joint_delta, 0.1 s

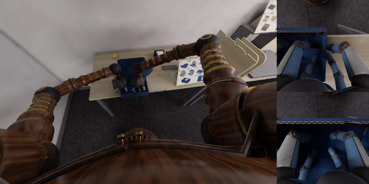R joints 29 86 -121 106 76 -61 37, 585 -79 21, 0 0 -100, 72 69 0, 60, tips 0 -39 179, 39 2 179, 0 40 179, -40 2 179. L joints 40 62 -100 108 60 -90 24, 582 82 42, 0 0 -100, -69 72 0, 39, tips 0 25 179, 34 -2 180, 2 -33 179, -25 0 180. Torso joints 364. Base. Camera 98 -10 812, 49 -7 -87, -15 -99 0

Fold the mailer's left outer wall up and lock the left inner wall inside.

R497489491488494505498507t500494502i502502501m500501501r496504502 L499500499496499500498492t500497498i492502497m498507498r506500497 T498
